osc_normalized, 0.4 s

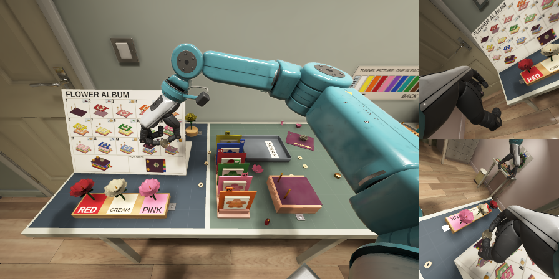R 533 -76 176, -1 -5 -100, 15 99 -5, 10, tips 17 28 106, 18 63 108, 6 44 70. L 506 320 202, 0 0 -100, -97 23 0, 38, tips 15 -11 114, 15 -83 115, 6 -43 74. Base. Head -28 40. Camera 192 -40 459, 68 -36 -64, -47 -88 0

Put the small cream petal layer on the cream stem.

[-0.053, 0.582, -0.152, -0.002, -0.001, 0.025, 0.80, 0.000, 0.000, 0.000, 0.000, 0.000, 0.000, 0.000, 0.000, 0.000, 0.000, 0.000, 0.000, 0.000, 0.000, 0.000, 0.22, 0.000, 0.000, 0.000, 0.000, 0.000, 0.000, 0.000, 0.000, 0.000, 0.000, 0.000, 0.000, 0.000, 0.000]
